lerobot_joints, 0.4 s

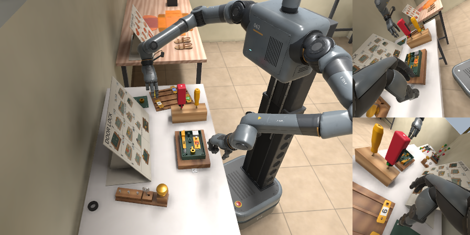R joints 12 70 -23 96 102 -63 -67, 491 -368 140, 0 -2 -100, 28 96 -2, 82, tips 17 -3 123, 28 96 125, 6 96 125, -13 40 66. L joints 47 80 -78 126 89 -30 -34, 426 165 144, 1 0 -100, -19 98 0, 34, tips 17 -22 124, 26 -72 124, 6 -72 125, -13 -40 66. Torso joints 850. Base. Camera 905 698 1005, -33 -65 -69, -89 47 -1
{"right_j1.pos": 11.8, "right_j2.pos": 70.0, "right_j3.pos": -23.5, "right_j4.pos": 95.7, "right_j5.pos": 102.4, "right_j6.pos": -63.4, "right_j7.pos": -67.4, "right_grip.pos": 86, "right_thumb_x.pos": 16.6, "right_thumb_y.pos": -2.6, "right_thumb_z.pos": 123.3, "right_index_x.pos": 28.1, "right_index_y.pos": 96.2, "right_index_z.pos": 124.8, "right_middle_x.pos": 5.6, "right_middle_y.pos": 96.1, "right_middle_z.pos": 124.5, "right_ring_x.pos": -13.1, "right_ring_y.pos": 40.2, "right_ring_z.pos": 66.3, "left_j1.pos": 47.5, "left_j2.pos": 80.5, "left_j3.pos": -78.4, "left_j4.pos": 125.9, "left_j5.pos": 88.7, "left_j6.pos": -30.3, "left_j7.pos": -33.8, "left_grip.pos": 35, "left_thumb_x.pos": 17.0, "left_thumb_y.pos": -21.6, "left_thumb_z.pos": 123.5, "left_index_x.pos": 25.8, "left_index_y.pos": -71.8, "left_index_z.pos": 124.3, "left_middle_x.pos": 5.6, "left_middle_y.pos": -71.9, "left_middle_z.pos": 125.0, "left_ring_x.pos": -13.1, "left_ring_y.pos": -40.2, "left_ring_z.pos": 66.3, "t1.pos": 850.4, "forward.pos": 0.0, "left.pos": 0.0, "turn_left.pos": 0.0}

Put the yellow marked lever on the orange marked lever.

{"right_j1.pos": 7.9, "right_j2.pos": 67.1, "right_j3.pos": -20.7, "right_j4.pos": 80.4, "right_j5.pos": 106.9, "right_j6.pos": -67.7, "right_j7.pos": -86.6, "right_grip.pos": 85, "right_thumb_x.pos": 16.7, "right_thumb_y.pos": -2.2, "right_thumb_z.pos": 123.1, "right_index_x.pos": 28.0, "right_index_y.pos": 96.6, "right_index_z.pos": 124.6, "right_middle_x.pos": 5.6, "right_middle_y.pos": 95.9, "right_middle_z.pos": 124.5, "right_ring_x.pos": -13.1, "right_ring_y.pos": 40.2, "right_ring_z.pos": 66.4, "left_j1.pos": 47.5, "left_j2.pos": 80.4, "left_j3.pos": -78.4, "left_j4.pos": 125.8, "left_j5.pos": 88.7, "left_j6.pos": -30.4, "left_j7.pos": -33.7, "left_grip.pos": 35, "left_thumb_x.pos": 16.9, "left_thumb_y.pos": -21.6, "left_thumb_z.pos": 123.6, "left_index_x.pos": 25.7, "left_index_y.pos": -71.2, "left_index_z.pos": 124.3, "left_middle_x.pos": 5.6, "left_middle_y.pos": -71.9, "left_middle_z.pos": 124.9, "left_ring_x.pos": -13.2, "left_ring_y.pos": -40.2, "left_ring_z.pos": 66.4, "t1.pos": 850.4, "forward.pos": 0.0, "left.pos": 0.0, "turn_left.pos": 0.0}
